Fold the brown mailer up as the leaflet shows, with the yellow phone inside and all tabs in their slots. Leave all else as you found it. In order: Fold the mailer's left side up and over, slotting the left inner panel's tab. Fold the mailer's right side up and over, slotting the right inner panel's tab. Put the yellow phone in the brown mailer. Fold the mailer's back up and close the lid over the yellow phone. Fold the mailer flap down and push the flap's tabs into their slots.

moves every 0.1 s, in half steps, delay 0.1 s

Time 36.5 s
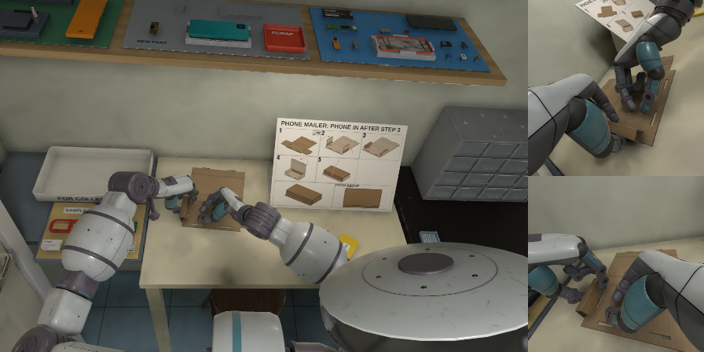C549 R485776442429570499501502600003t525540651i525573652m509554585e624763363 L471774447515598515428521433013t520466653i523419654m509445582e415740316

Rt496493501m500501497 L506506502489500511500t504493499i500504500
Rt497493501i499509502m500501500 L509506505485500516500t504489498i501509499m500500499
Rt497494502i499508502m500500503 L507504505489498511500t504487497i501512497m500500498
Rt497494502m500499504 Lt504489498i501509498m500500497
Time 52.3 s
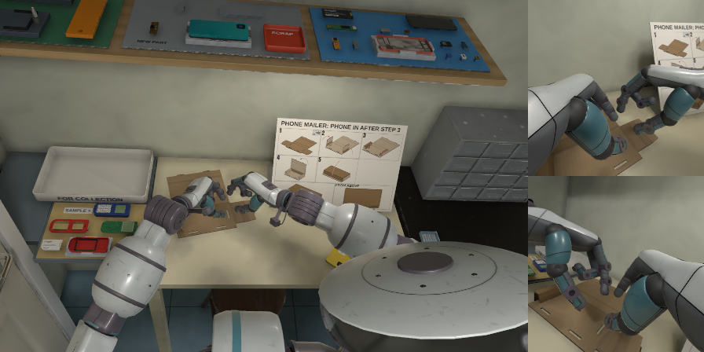C549 R511761446445582515450453573021t522529654i522586655m509554593e659739375 L501760439557581517507516402020t521470653i523414655m509446592e427758303

R552506520528476489500t500506499i501496500 L557520507473482481500
R548510521528476489500t500505500 L551524507473482481500
R543518517526476489500i500496500 L543532506473480481500
R537520515523478490500t500503500i500496500 L535532505475482482500
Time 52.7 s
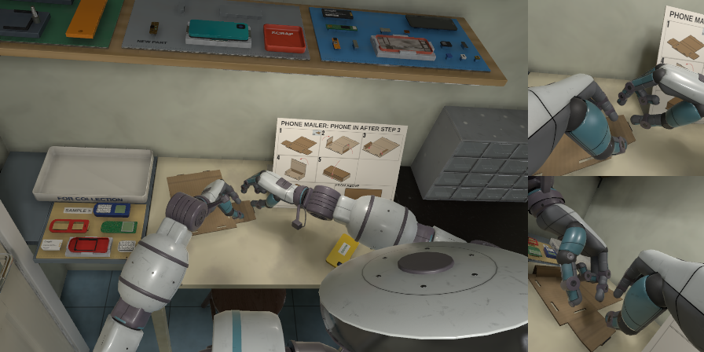C549 R522762451449582524436444553014t522534653i523583655m509554593e670725378 L514764440566574510521494402020t521470653i523414655m509446592e439766310

R522516509513486494500t499503500i500496500 L519522501485490490500
Rt500509498i501492498m500500498
Rt500501500i500500501m499500500
Rt500504499i500497499m500500499
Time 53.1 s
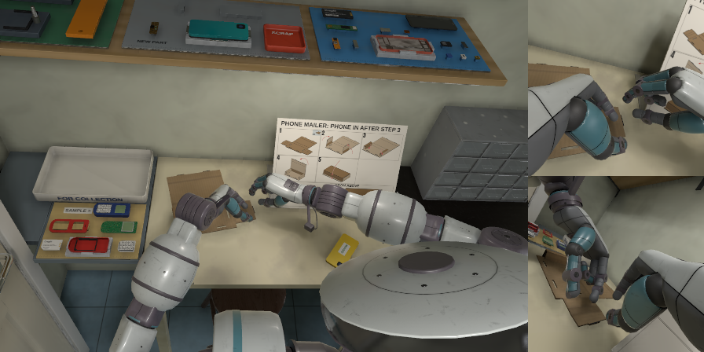C549 R527765453449582528428442539007t521539653i524577654m509554593e674715381 L519768441572569507527481406020t521470653i523414655m509446592e446769312

Rt501511497i502489497m500500497 L500500500
Rt500498500i500501500m500500501
Rt500494502 L502498501
Rt499492502m500500502 L502498501
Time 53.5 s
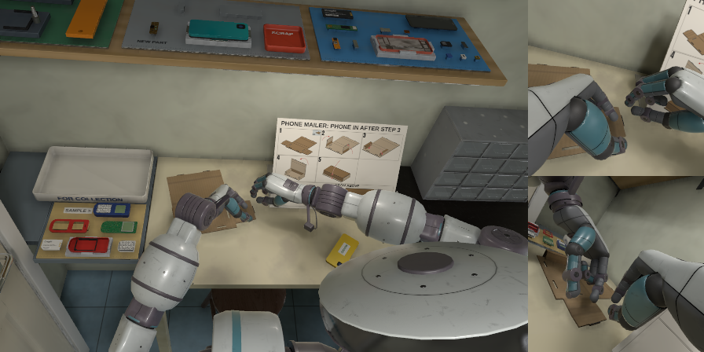C549 R527765453450582527428443539000t522546651i525571653m509554591e674715381 L519768440572569507527481406020t521470653i523414655m509446592e446769312

R500500500
hold
hold
R501504498 L500504500
R497518492 L496518494
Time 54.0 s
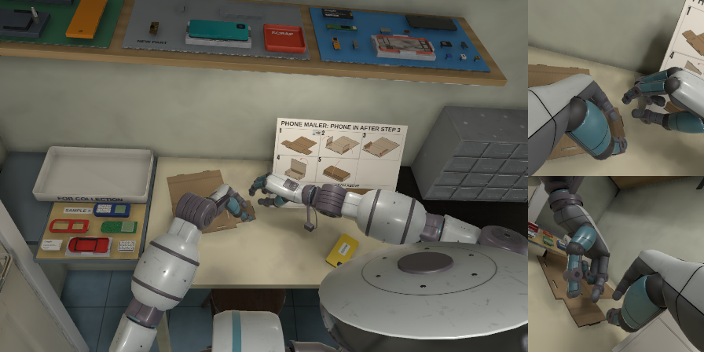C549 R527765453450582527428443540008t521538653i524578654m509554593e674715381 L519768441572569507527481406020t521470653i523414655m509446592e446769313

R492532486 L493532491
R494536489500498500500 L494536493
R497526497 L496528499
R498520499 L500524500
